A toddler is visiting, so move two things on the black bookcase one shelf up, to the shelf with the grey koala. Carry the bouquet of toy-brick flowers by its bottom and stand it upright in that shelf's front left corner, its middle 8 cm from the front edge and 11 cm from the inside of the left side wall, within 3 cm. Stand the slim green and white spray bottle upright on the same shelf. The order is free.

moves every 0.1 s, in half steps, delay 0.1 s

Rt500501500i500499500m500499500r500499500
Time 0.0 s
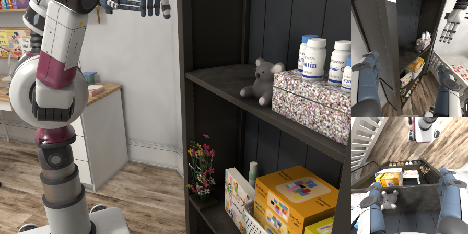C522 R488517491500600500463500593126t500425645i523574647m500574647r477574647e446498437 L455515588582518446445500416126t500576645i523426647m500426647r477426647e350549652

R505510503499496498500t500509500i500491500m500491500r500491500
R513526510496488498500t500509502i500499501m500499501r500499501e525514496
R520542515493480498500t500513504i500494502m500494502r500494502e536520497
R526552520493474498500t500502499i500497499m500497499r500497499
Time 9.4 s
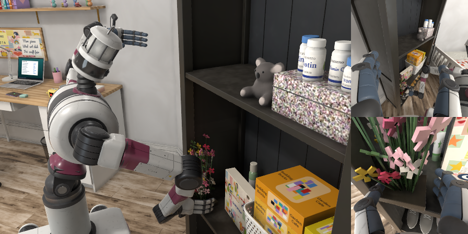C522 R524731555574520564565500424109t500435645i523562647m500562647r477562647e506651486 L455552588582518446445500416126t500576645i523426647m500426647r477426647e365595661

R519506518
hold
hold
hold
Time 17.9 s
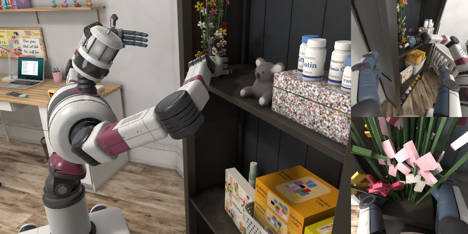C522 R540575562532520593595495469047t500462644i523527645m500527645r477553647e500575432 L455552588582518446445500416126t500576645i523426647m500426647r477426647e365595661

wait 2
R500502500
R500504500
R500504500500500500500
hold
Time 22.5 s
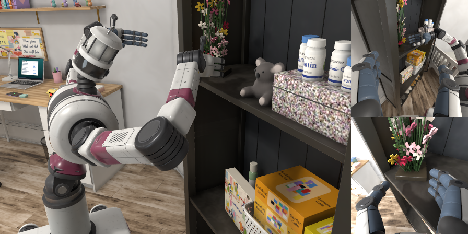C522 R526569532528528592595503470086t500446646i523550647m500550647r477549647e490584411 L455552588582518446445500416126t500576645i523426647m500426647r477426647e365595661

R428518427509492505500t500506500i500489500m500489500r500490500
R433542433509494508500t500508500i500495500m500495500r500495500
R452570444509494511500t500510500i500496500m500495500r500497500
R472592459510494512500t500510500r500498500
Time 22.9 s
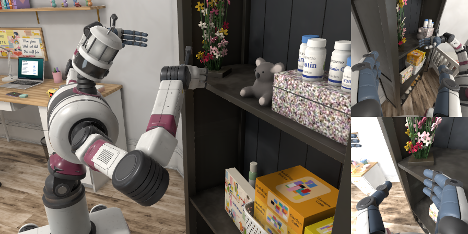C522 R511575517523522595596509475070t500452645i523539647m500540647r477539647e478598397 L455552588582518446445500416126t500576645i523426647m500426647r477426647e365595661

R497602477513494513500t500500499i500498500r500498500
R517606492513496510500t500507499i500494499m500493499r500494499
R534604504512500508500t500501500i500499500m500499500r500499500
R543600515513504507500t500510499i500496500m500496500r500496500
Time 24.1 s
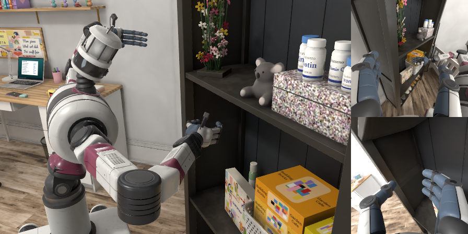C522 R527625522537509592588528462057t500462645i523537646m500536647r477536646e477608394 L455552588582518446445500416126t500576645i523426647m500426647r477426647e364594661

R546560545486526514500
R548560546481530515500
R546558548479530515500
R546554548479530515500
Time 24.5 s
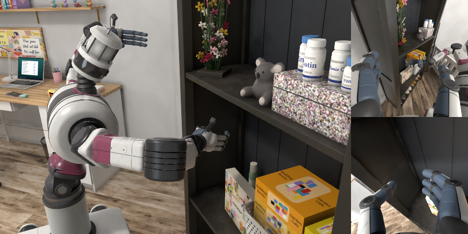C522 R537637531552522583577531444057t500462645i523537646m500537647r477537646e492593409 L455552588582518446445500416126t500576645i523426647m500426647r477426647e365595661

R545550549480530516500
R543548550480530516500
R544546552480530516500
R544546552480530516500
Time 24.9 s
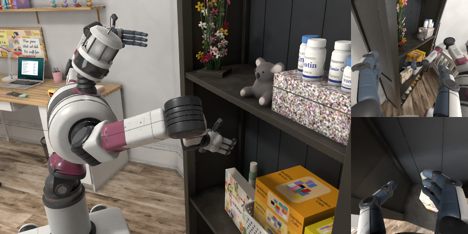C522 R547649540564540566559529425057t500462645i523537646m500537647r477537646e504579435 L455552588582518446445500416126t500576645i523426647m500426647r477426647e365595661

R541544551480530516500
R539544551480530516500
R539544548480530516500
R538544547480530516500
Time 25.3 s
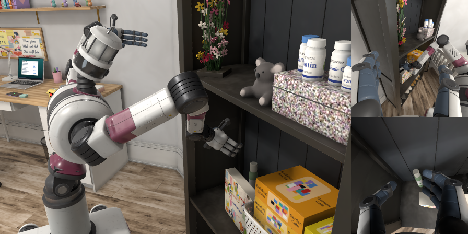C522 R557659550571556544538522410057t500462645i523537646m500537647r477537646e507571464 L455552588582518446445500416126t500576645i523426647m500426647r477426647e365595661

R538544547481528515500
R538544544481528515500
R536544538481528515500
R532542533481528515500
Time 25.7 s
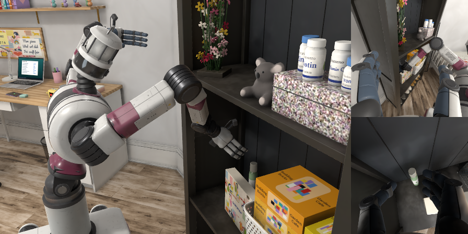C522 R566668559571568520516512402057t500462645i523537646m500537647r477537646e504572491 L455552588582518446445500416126t500576645i523426647m500426647r477426647e365595661

R527544527484526515500
R523548515487520513500
R521550506490514510500
R518544501
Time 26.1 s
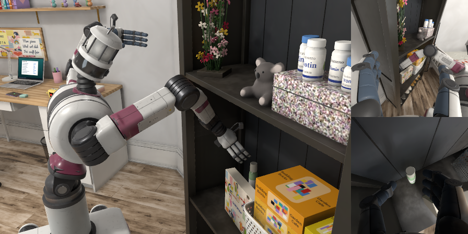C522 R571678563565576500499502400057t500462645i523537646m500537647r477537646e503584506 L455552588582518446445500416126t500576645i523426647m500426647r477426647e365595661

R514536502498502501500
R507520499
hold
hold
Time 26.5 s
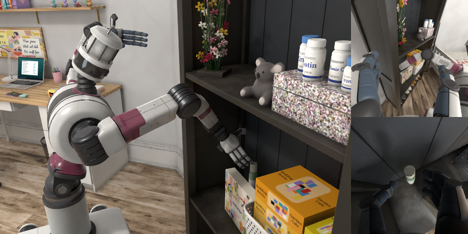C522 R574685563564577498497500400057t500462645i523537646m500537647r477537646e505593508 L455552588582518446445500416126t500576645i523426647m500426647r477426647e365595661

R510522500500504497500
R518544501501506494500
R524562501499504493500
R528562500499504493500
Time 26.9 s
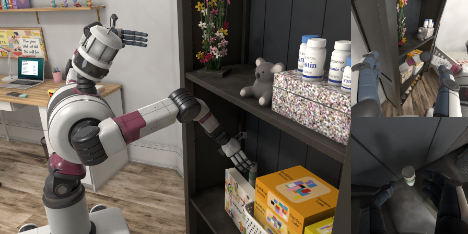C522 R576691563565576496494500400057t500462645i523537646m500537647r477537646e505597510 L455552588582518446445500416126t500576645i523426647m500426647r477426647e365595661

R526560497
R523554500t500504500i500496500m500496500r500496500
R518544501i500498500m500498500r500498500
R514532499t500503500i500497500m500497500r500497500
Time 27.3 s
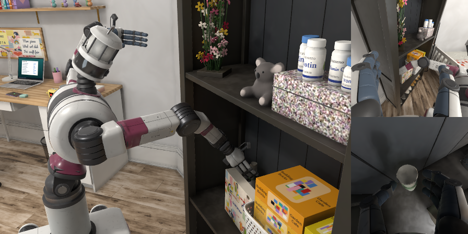C522 R582703563567574495492500400055t500463645i523535647m500535647r477535647e505612513 L455552588582518446445500416126t500576645i523426647m500426647r477426647e365595661

R509518498t500505500i500498500m500498500r500498500
Rt500510498i500494499m500494499r500494499
Rt500501500i500499500m500499500r500499500
Rt500503500i500497500m500497500r500497500
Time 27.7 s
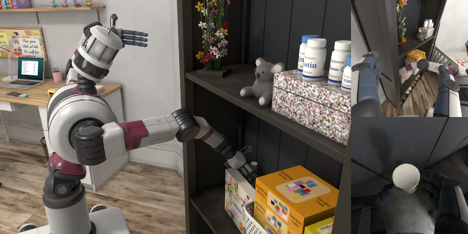C522 R583706562567574495493500400044t500469644i523531646m500531646r477531646e504618513 L455552588582518446445500416126t500576645i523426647m500426647r477426647e365595661

Rt500503501i500496501m500496501r500496501
hold
Rt500504500i500495500m500495500r500495500
Rt500505500i500494500m500494500r500495500
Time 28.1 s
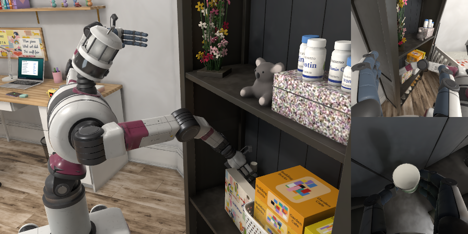C522 R583706562567574495493500400039t500472645i523528647m500528647r477528647e504618513 L455552588582518446445500416126t500576645i523426647m500426647r477426647e365595661

Rt500505500i500494500m500494500r500494500
Rt500501500i500495500m500499500r500495500
Rt500499500i500494500r500495500
Ri500494500r500494500
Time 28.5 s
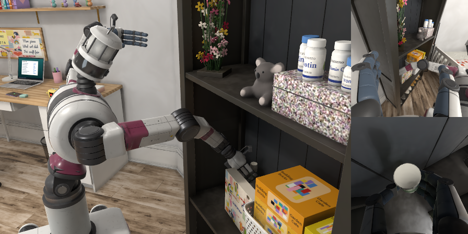C522 R583706562567574495493500400035t500473645i523522647m500526647r477522647e504618513 L455552588582518446445500416126t500576645i523426647m500426647r477426647e365595661

Ri500494500
Ri500494500r500499500
Ri500497500
Rt500507498i500498499m500496499r500496499
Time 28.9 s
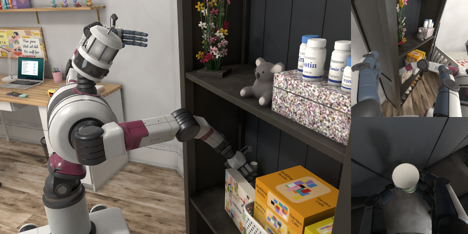C522 R583706562567574495493500400036t500471645i523516647m500526647r477519647e504618513 L455552588582518446445500416126t500576645i523426647m500426647r477426647e365595661

Rt500513496i500496497m500493498r500493497
Ri500495498r500493498
R498494501
R498486501t500511497
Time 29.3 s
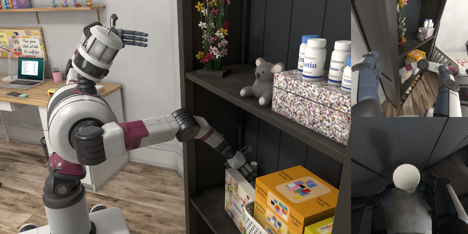C522 R583706562567574495493500400033t500473645i523516646m500524646r477518647e504618513 L455552588582518446445500416126t500576645i523426647m500426647r477426647e365595661

R497480500i500495498
R494478499
R494476502t500511497r500493498
R496480501t500513496i500495498m500493498
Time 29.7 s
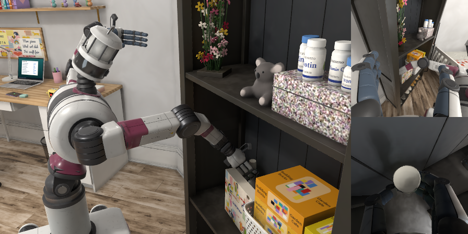C522 R582702563567574495493500400033t500474645i523515646m500524646r477518647e505614513 L455552588582518446445500416126t500576645i523426647m500426647r477426647e365595661

R497486500t500515496i500494498r500492497
Rm500492498r500491497
hold
hold
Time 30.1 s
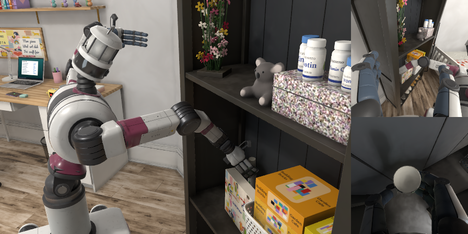C522 R582700563567574495493500400032t500474645i523515646m500524646r477518647e505611513 L455552588582518446445500416126t500576645i523426647m500426647r477426647e365595661

R490478503
R478454505e497444500
R475440504500494503500e498430494
R475446504499488506500
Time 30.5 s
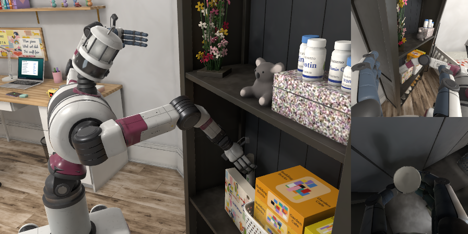C522 R579694563567574496493500400032t500474645i523515646m500524646r477518647e505605512 L455552588582518446445500416126t500576645i523426647m500426647r477426647e365595661

R487462506498478507500
R495480507496470508500
R501488507496464508500
R502486509498462507500
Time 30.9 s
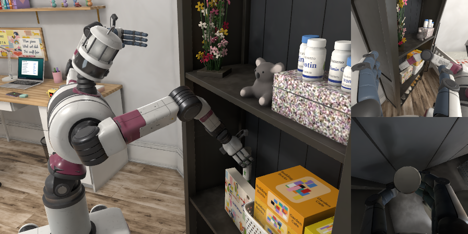C522 R576687565563577506511498401032t500474645i523515646m500524646r477518647e506595508 L455552588582518446445500416126t500576645i523426647m500426647r477426647e365595661

R498486510499460506500
R495488509500460503500
R492490509501462502500
R488490507501462502500
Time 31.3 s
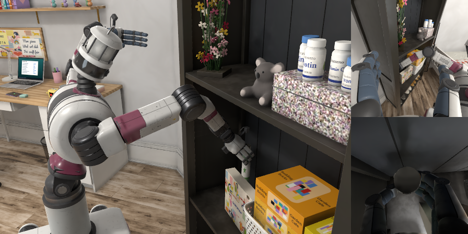C522 R576685567557579522539498408032t500474645i523515646m500524646r477518647e509592500 L455552588582518446445500416126t500576645i523426647m500426647r477426647e365595661

R483492504500462500500
R476494502500460500500
R467492501503460500500
R460488499503462500500
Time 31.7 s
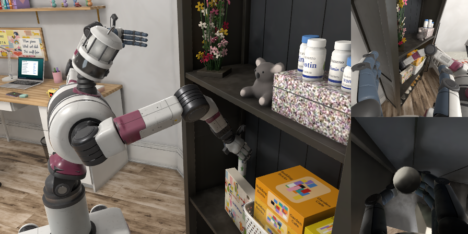C522 R571683569548579538564498423032t500474645i523515646m500524646r477518647e511589493 L455552588582518446445500416126t500576645i523426647m500426647r477426647e365595661

R442488495503462497500
R423492490503464497500
R404498483502472499500
R394502477501482502500
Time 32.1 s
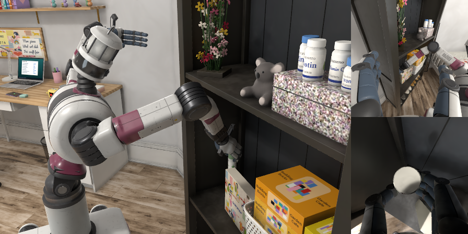C522 R557681568537578551582498443032t500474645i523515646m500524646r477518647e512585484 L455552588582518446445500416126t500576645i523426647m500426647r477426647e365595661

R391502473501496502500
R391498470500506500500
R392486471500516500500
R395472475498524501500e500502484
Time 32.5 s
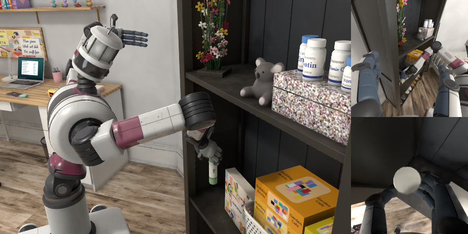C522 R534681562537577552583498444032t500474645i523515646m500524646r477518647e514588469 L455552588582518446445500416126t500576645i523426647m500426647r477426647e365595661

R401454479498528501500e495486504
R411438482498528501500e486460521
R425422486498524501500
R440408489497518503500
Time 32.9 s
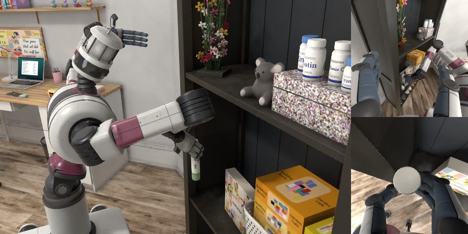C522 R514669558546577544571498429032t500474645i523515646m500524646r477518647e513584468 L455552588582518446445500416126t500576645i523426647m500426647r477426647e365595661

R456398487
R469394484
R479392481498494501500e461438442 Le500500500
R488390479498486501500e466456420
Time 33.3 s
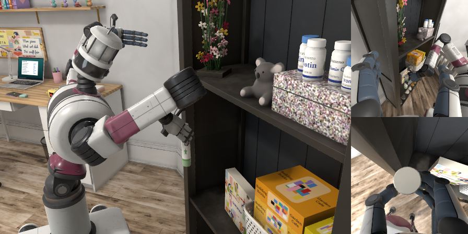C522 R505648555547578541567498426032t500474645i523515646m500524646r477518647e506568466 L455552588582518446445500416126t500576645i523426647m500426647r477426647e365595661

R497388474500478503500e481494403
R502388470500474503500e496526396
R504390466501472502500e489526406
R502392468500472500500e487522426
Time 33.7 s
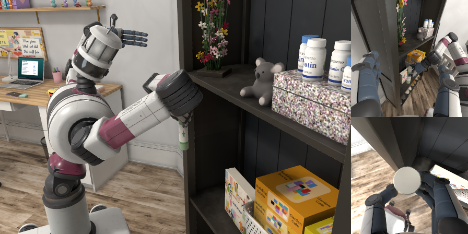C522 R504624549539578548579499438032t500474645i523515646m500524646r477518647e501566447 L455552588582518446445500416126t500576645i523426647m500426647r477426647e365595661

R499388470500474500500e489520445
R498390468498476501500e487512459
R502392468498476501500e485504466
R505390468500476500500e496512480
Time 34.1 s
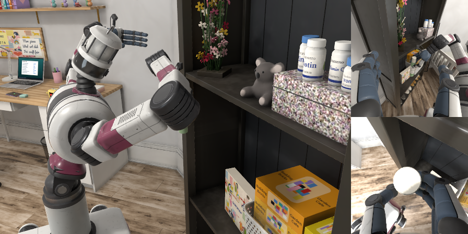C522 R504602542530578554589498454032t500474645i523515646m500524646r477518647e498569434 L455552588582518446445500416126t500576645i523426647m500426647r477426647e365595661

R508388465501476502500e499510486
R514394460500476503500
R521396460500478500500
R527396460500480500500
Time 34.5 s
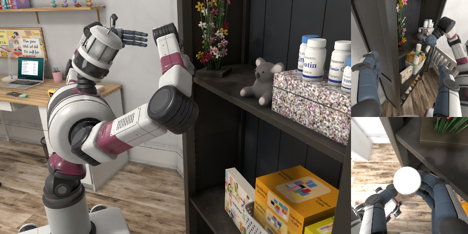C522 R506579534520578559595499470032t500474645i523515646m500524646r477518647e497571430 L455552588582518446445500416126t500576645i523426647m500426647r477426647e365595661

R530398458500484500500
R536402455500486500500
R547408457500490500500
R555412460
